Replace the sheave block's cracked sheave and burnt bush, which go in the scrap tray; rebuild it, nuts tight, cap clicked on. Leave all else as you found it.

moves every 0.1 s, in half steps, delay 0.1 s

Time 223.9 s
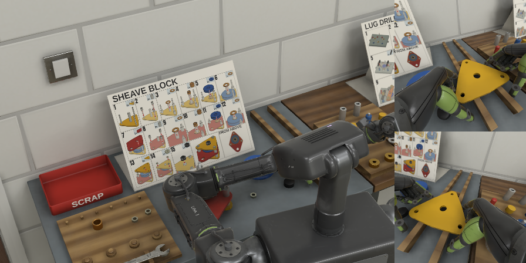C536 R589784599454586479457499590069t515490624i515604624m506544574r490540566l478539560e674745532 L560784586548586519535501406068t515510623i515397625m507456574r490459566l478461559e473755531

R499462498 L497468497
R499440498 L492448494e494468502
R498426499 L485434492e492458500
R497432497 L476430491e484458496
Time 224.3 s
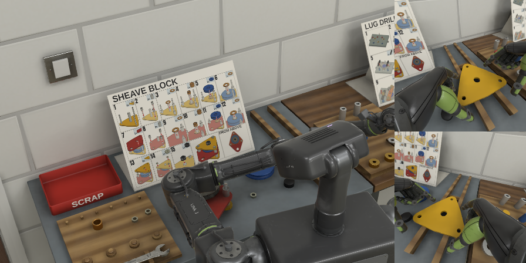C536 R589775599453586479457499590069t515490624i515604624m506544574r490540566l478539560e674744533 L559776586548585519535501406068t515510623i515397625m507456574r490459566l478461559e472751531

R497452497 L469434487
R499474498 L471448488
R499488498 L481462491
L490482495
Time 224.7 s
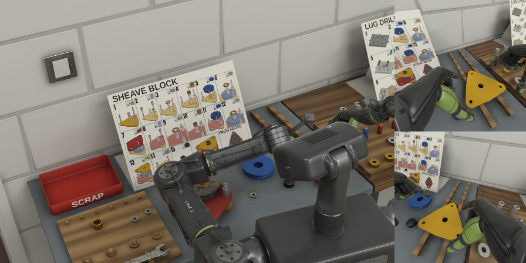C536 R589766599453586479457499590069t515490624i515604624m506544574r490540566l478539560e673743534 L553764584548585519535501406068t515510623i515397625m507456574r490459566l478461559e468744530

L497492497
hold
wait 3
R495496497 L497500497
L495500497
